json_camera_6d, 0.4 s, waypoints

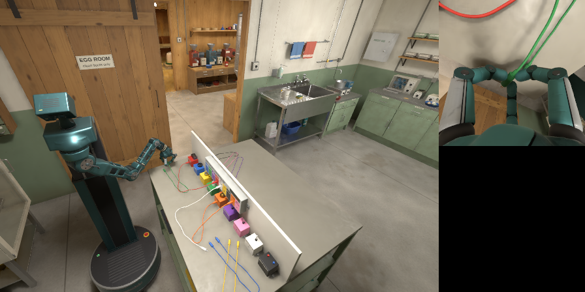R -414 145 1607, -3 83 56, -83 30 -48, 15, tips 0 -17 136, 13 8 136, -12 7 136. Base. Camera 1943, 3 -83 -56
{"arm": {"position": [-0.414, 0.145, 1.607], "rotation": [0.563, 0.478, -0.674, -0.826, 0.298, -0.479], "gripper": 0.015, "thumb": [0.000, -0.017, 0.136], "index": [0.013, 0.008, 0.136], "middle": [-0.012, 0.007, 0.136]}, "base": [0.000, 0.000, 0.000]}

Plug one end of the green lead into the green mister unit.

{"arm": {"position": [-0.405, 0.078, 1.572], "rotation": [0.488, 0.603, -0.631, -0.871, 0.285, -0.401], "gripper": 0.001, "thumb": [0.000, -0.014, 0.135], "index": [0.011, 0.004, 0.134], "middle": [-0.012, 0.006, 0.135]}, "base": [0.000, 0.000, 0.000]}
